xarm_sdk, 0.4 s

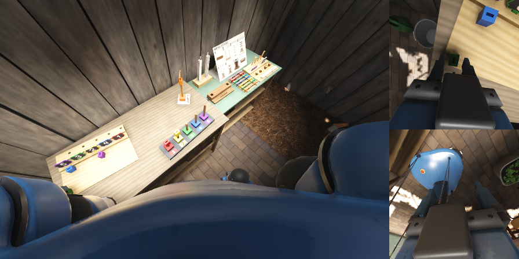R 150 -204 856, 1 0 -100, 0 -100 0, 94. L 230 703 872, 28 20 -94, 60 -80 0, 44. Base. Camera 94 -9 1649, 47 -7 -88, -14 -99 0
right.set_servo_cartesian([149.7, -204.2, 855.8, -180.0, -0.3, -0.1])
right.set_gripper_position(850)
left.set_servo_cartesian([230.1, 703.5, 872.4, 179.7, -20.1, 37.0])
left.set_gripper_position(395)
base.move(0.0, 0.0, 0.0)

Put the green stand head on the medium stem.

right.set_servo_cartesian([149.8, -204.5, 855.7, -179.9, -0.3, -0.1])
left.set_servo_cartesian([231.0, 702.8, 845.0, 180.1, -19.8, 36.3])
base.move(0.1, 0.0, 0.0)
